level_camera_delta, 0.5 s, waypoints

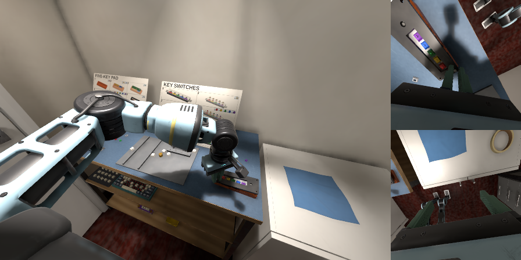R 454 273 82, 0 100 0, 95 0 -32, 110. L 80 438 285, 0 100 0, -93 0 -38, 12. Base. Camera 473, 0 60 80, 100 0 0

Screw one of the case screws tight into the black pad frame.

R500500500 L500500500500374500500 B500500500
